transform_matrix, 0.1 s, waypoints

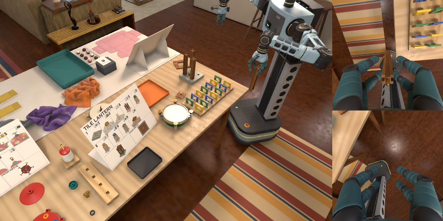R 379 -321 275, 1 0 -100, -31 -95 -1, 36, tips 19 -26 131, 19 26 131, -19 26 131, -19 -25 131. L 378 316 267, 0 0 -100, 48 -88 0, 36, tips 19 26 131, 19 -26 131, -19 -15 130, -19 16 130. Base. Camera 1150 1374 1157, -13 -68 -72, -98 20 -1
right matrix: 0.952 -0.305 0.006 0.379 -0.305 -0.952 0.004 -0.321 0.005 -0.006 -1.000 0.275; gripper: 0.036; thumb: 0.019 -0.026 0.131; index: 0.019 0.026 0.131; middle: -0.019 0.026 0.131; ring: -0.019 -0.025 0.131
left matrix: 0.880 0.476 0.000 0.378 0.476 -0.880 0.004 0.316 0.002 -0.004 -1.000 0.267; gripper: 0.036; thumb: 0.019 0.026 0.131; index: 0.019 -0.026 0.131; middle: -0.019 -0.015 0.130; ring: -0.019 0.016 0.130
base: 0.000 0.000 0.000

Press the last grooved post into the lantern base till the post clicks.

right matrix: 0.952 -0.306 0.002 0.379 -0.306 -0.952 0.002 -0.321 0.002 -0.003 -1.000 0.275; thumb: 0.019 -0.026 0.130; index: 0.019 0.026 0.130; middle: -0.019 0.025 0.131; ring: -0.019 -0.026 0.131
left matrix: 0.879 0.476 -0.002 0.378 0.476 -0.879 0.003 0.316 0.000 -0.004 -1.000 0.267; gripper: 0.035; thumb: 0.019 0.027 0.131; index: 0.019 -0.025 0.131; middle: -0.019 0.001 0.123; ring: -0.019 -0.001 0.123
base: 0.000 -0.040 0.043
